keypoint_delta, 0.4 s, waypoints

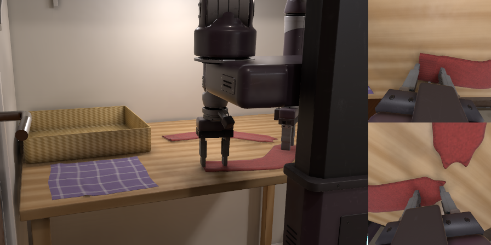R 338 365 1258, 0 100 0, 42 0 91, 50. L 85 361 1070, 0 100 1, 99 0 13, 50. Base. Camera 379, 0 23 97, 100 -1 0

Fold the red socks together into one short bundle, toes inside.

R500502498502501505498500497 L500506499500499500500500500 B500500500
